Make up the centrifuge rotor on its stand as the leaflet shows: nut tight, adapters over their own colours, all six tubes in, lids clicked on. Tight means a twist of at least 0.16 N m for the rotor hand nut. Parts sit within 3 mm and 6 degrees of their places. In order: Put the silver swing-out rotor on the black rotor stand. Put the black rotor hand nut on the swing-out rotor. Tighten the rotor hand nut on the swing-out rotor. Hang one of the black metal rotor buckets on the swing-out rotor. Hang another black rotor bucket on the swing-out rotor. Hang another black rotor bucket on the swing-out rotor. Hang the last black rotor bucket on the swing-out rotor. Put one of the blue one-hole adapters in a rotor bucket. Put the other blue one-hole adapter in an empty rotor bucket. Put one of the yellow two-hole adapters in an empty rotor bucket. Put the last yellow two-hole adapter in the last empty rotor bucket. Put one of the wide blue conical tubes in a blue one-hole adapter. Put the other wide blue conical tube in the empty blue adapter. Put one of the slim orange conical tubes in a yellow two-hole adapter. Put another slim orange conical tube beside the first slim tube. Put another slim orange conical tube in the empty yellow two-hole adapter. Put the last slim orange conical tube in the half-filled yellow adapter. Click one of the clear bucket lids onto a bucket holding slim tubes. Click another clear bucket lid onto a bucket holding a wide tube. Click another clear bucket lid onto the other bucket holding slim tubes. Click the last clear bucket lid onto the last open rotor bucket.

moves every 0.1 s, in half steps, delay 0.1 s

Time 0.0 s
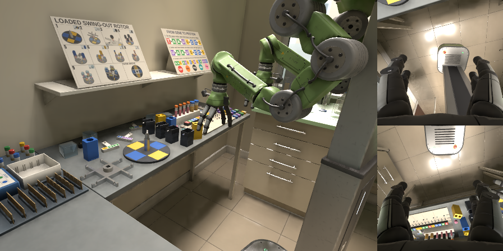C520 R586564516500600500424500435126t518426647i518574647m482574647r482426647e653529493 L533582479500600500576500566126t518574647i518426647m482426647r482574647e580540422

hold
R496506500
R489514502
R474528507
R456544515
R445554526e450530517
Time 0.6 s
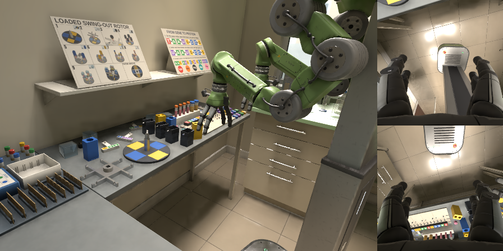C520 R580570518500600500424500434126t518426647i518574647m482574647r482426647e648534495 L533582479500600500576500566126t518574647i518426647m482426647r482574647e580540422

R439554534e448520518
R441548535
R451538532 L503498499
R465526525
R479516515
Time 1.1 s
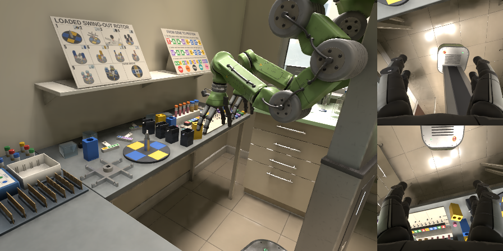C520 R566582527501600500424500434126t518426647i518574647m482574647r482426647e635539500 L533582479500600500576500566126t518574647i518426647m482426647r482574647e580540422

R491508507
hold
hold
hold
hold
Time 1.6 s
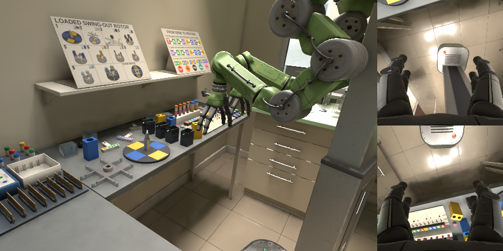C520 R564583528500600500424500435126t518426647i518574647m482574647r482426647e634540500 L533582479500600500576500566126t518574647i518426647m482426647r482574647e580540422

hold
R503498499
R503498497
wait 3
L501500498
L495500496499498504500
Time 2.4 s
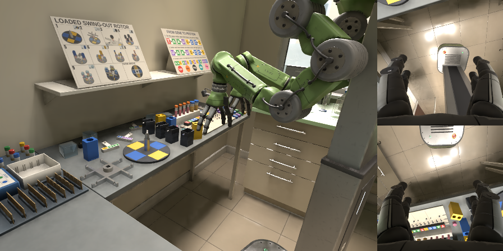C520 R565583527500600500424500435126t518426647i518574647m482574647r482426647e634540500 L533582479500600500576500566126t518574647i518426647m482426647r482574647e580540422

L486502492497496507500
L476504491496494511500
L466506487494490515500e499498502
L458508481493488519500e499496502
L449506478491486524500e499498502
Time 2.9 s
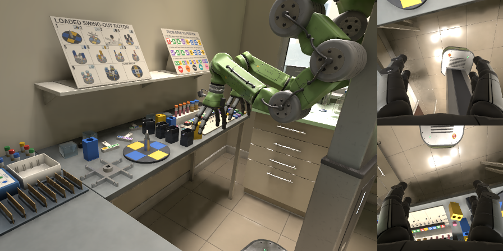C520 R565583527500600500424500435126t518426647i518574647m482574647r482426647e634539500 L525584476489599495570511570126t518574647i518426647m482426647r482574647e580540423

L437504473488484530500e497502503
L429500472489484534500e496504505
L421496471489484539500e496506505
L415490471490484543500e496506505
L411482470490484548500e496506505
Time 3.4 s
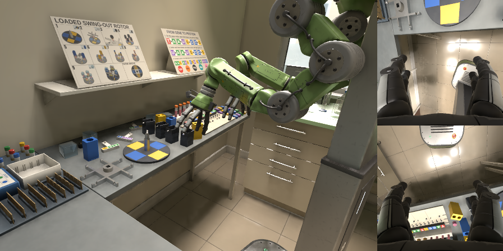C520 R564583527500600500424500435126t518426647i518574647m482574647r482426647e634539500 L504583469461590481551538577126t518574647i518426647m482426647r482574647e579541424

L406472472493484551500e496506505
L405464478496488554500e496508505
L405456484496492559500
L409448492498496559500e496508505
L412442504500502560500e496502505
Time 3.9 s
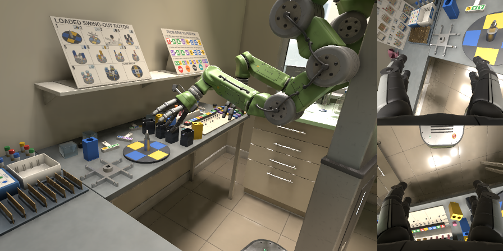C520 R565583527500600500424500435126t518426647i518574647m482574647r482426647e634540500 L477573463426561472518558579126t518574647i518426647m482426647r482574647e577544427

L418438517504510562500e496504505
L427438532505516558500e496508505
L439438547507524554500e493510506
L449446564508532550500
L462458580509540544500e493510506
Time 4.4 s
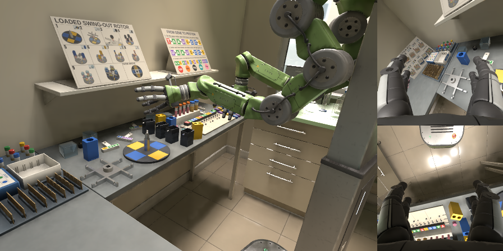C520 R564583527500600500424500434126t518426647i518574647m482574647r482426647e634540500 L457556474402518489501558582126t518574647i518426647m482426647r482574647e575546429

L475472591508548535500e493502506
L489488601507554526500e493502508
L500504605504558517500e488506508
L505516603502558507500e485506511
L506524595496556500500e479502515
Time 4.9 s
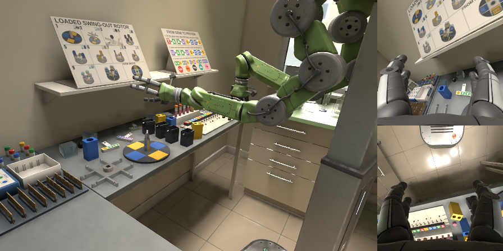C520 R564583527500600500424500435126t518426647i518574647m482574647r482426647e634539500 L453554502406497535528556578126t518574647i518426647m482426647r482574647e572547432

L504528583490554494500
L504536568485552488500
L506544556480550486500e466494517
L510552545472546483500e461494517
L512560535463544484500e459490518
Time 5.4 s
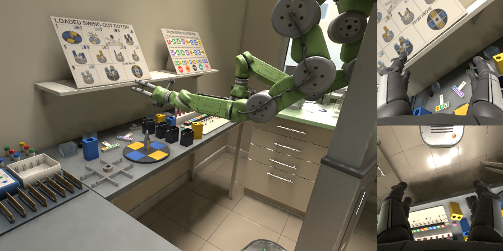C520 R564583527500600500424500435126t518426647i518574647m482574647r482426647e634540500 L455566521432515572564561548126t518574647i518426647m482426647r482574647e563546436

L513558527457544490500e453486520
L515556517450544496500e449484521
L513552505444544500500e449480521
L511550489442544501500e446478522
L508546473444542502500e450476519
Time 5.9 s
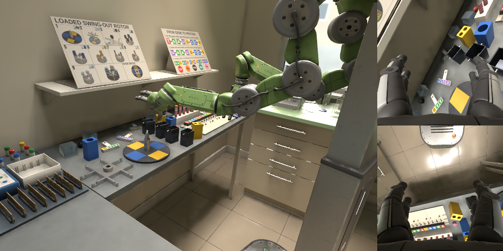C520 R564583527500600500424500435126t518426647i518574647m482574647r482426647e634540500 L459582525464553577574567489126t518574647i518426647m482426647r482574647e550541442

L507540460446538500500e452476518
L503532448447534499500e455474517
L501526438448532497500e455474517
L498518433450528496500e458474514
L496510428453524494500e463474513
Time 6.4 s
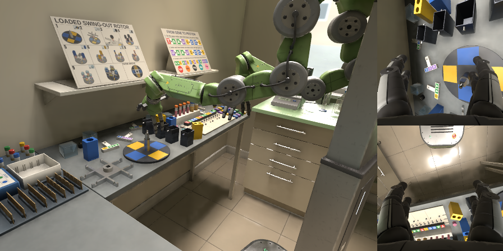C520 R564583527500600500424500435126t518426647i518574647m482574647r482426647e634539500 L459592509485585551562548439126t518574647i518426647m482426647r482574647e539535445

L497502426455522495500e465476512
L496496428459520495500e468478511
L495492431464518494500e470480510
L495486436465516495500
L497484441470512495500
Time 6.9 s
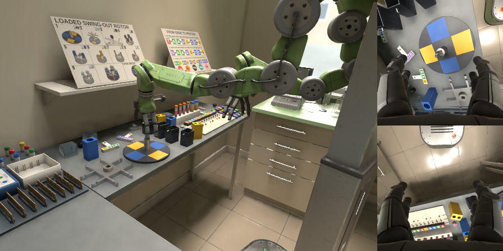C520 R564583527500600500424500435126t518426647i518574647m482574647r482426647e634539500 L458592489496598519551519416126t518574647i518426647m482426647r482574647e532530447

L496482449474510496500
L497486458478508496500
L500486468484506498500
L501488477488504497500
L501492486492504499500
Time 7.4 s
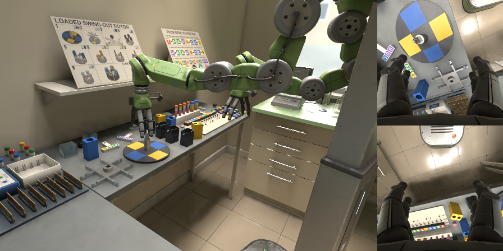C520 R564583527500600500424500435126t518426647i518574647m482574647r482426647e634539500 L456588478500600502545502411126t518574647i518426647m482426647r482574647e528526448

hold
L503498499
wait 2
L504498500
hold
R504500501
R505502510503500499500
R508504523507498498500
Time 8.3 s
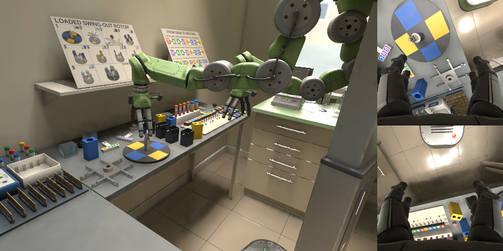C520 R565583528500600500424500435126t518426647i518574647m482574647r482426647e634539500 L456588477500600500544500410126t518574647i518426647m482426647r482574647e528526448

R511508539511498498500
R516512553516496498500
R521514568521494495500
R526514583526494493500e502502505
R531514596529492492500e502498507 Le497504501
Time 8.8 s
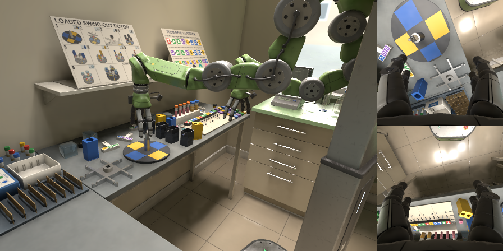C520 R568586542503599514427512433126t518426647i518574647m482574647r482426647e634541501 L456588477500600500544500410126t518574647i518426647m482426647r482574647e528525448

R539512608532490489500e503502508
R548510618536488484500e503506508
R554506624538486480500e503506510
R563502630540484475500e505508510
R569496632541480471500e505508508
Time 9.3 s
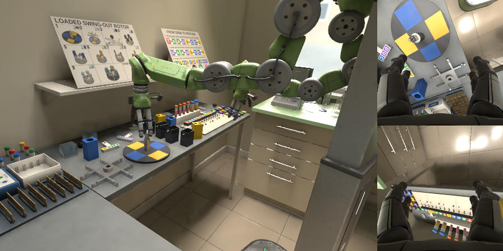C520 R580589574514589543439542433126t518426647i518574647m482574647r482426647e635542504 L456588477500600500544500410126t518574647i518426647m482426647r482574647e528526448

R572488633543476467500
R578484631541474460500
R580480626539472455500
R579478617536470452500e511510511
R576478609533466448500e512506509
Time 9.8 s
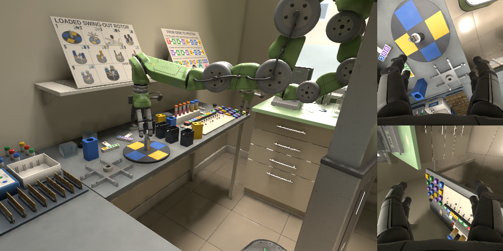C520 R600584609526561575476579444126t518426647i518574647m482574647r482426647e638545507 L456588477500600500544500410126t518574647i518426647m482426647r482574647e528526448

R572484597529464443500e513508510
R565492586524462439500e513512510
R558500576518458436500e513510510
R553510563514456430500
R548522553509452417500
